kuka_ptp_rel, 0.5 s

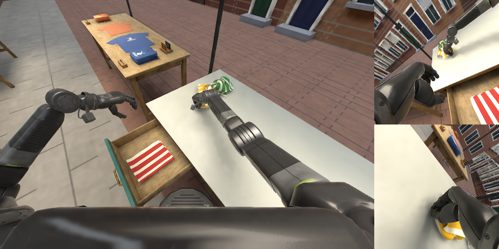R joints 53 -1 -33 34 26 -41 -21, 677 -74 816, 17 -16 -97, 82 58 5, 0, tips 14 37 125, 22 50 126, 2 50 127, -13 47 121, -28 49 109. L joints 20 59 -13 112 81 -58 -19, 452 270 1013, 19 -18 -96, -69 67 -26, 46, tips 15 -16 124, 21 -77 125, 4 -77 125, -13 -78 122, -28 -80 109. Torso joints 364. Base. Head 0 54. Camera 67 2 1447, 58 0 -81, 0 -100 0

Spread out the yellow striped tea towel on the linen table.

R: PTP_REL {A1 -1.35, A2 1.63, A3 -0.13, A4 6.97, A5 -1.36, A6 -4.63, A7 2.51}
R: SET_thumb({thumb_x -0.6, thumb_y -1.9, thumb_z 2.5})
L: PTP_REL {A1 -0.15, A2 0.09, A3 0.11, A4 0.12, A5 0.04, A6 0.07, A7 0.02}
L: GRIP(46.0)
